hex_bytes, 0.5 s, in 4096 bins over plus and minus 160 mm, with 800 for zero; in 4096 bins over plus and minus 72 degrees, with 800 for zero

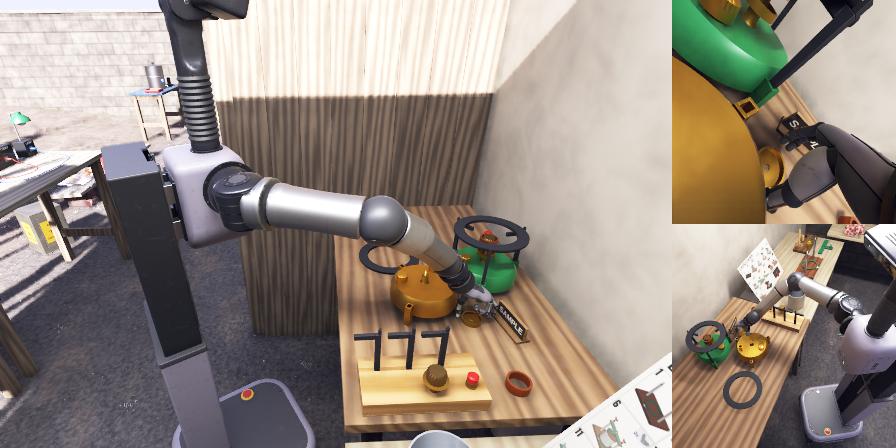R 354 673 737, 0 100 -1, 100 0 3, 66, tips 12 0 104, 20 79 105, 5 79 105, -8 34 55. Base. Camera 697, 0 48 88, 100 1 0

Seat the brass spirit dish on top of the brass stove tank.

8047FE8558038078073338068208008007F08018017DF803800800800800800800
